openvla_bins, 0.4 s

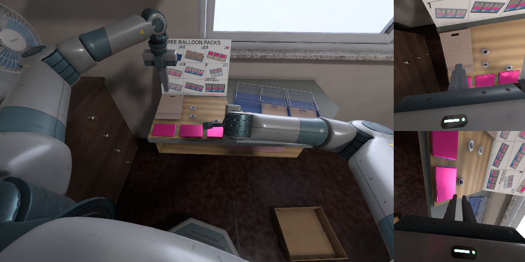R 135 -39 654, 9 -9 99, 9 -99 -9, 16. L -146 -206 689, 0 64 77, 100 2 -2, 0. Base. Head 18 50. Camera 545, 0 -64 -77

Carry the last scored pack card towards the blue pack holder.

54 117 134 127 124 121 33 123 151 157 128 128 128 0 128 128 128 128 128
